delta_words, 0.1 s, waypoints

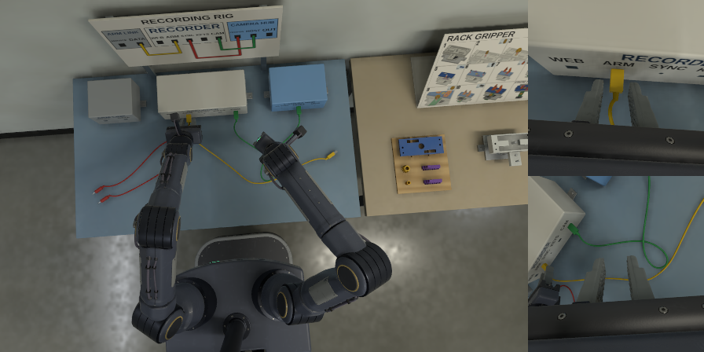R 15 1147 220, -11 93 35, 75 31 -58, 25. L -264 1319 335, -3 77 64, 100 -1 6, 29. Base. Camera 1378, 0 99 11, 100 0 0

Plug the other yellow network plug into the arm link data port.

R right 39 down 25 away 5 tipleft 1 L right 3 up 23 near 15 tipaway 0 B500501500
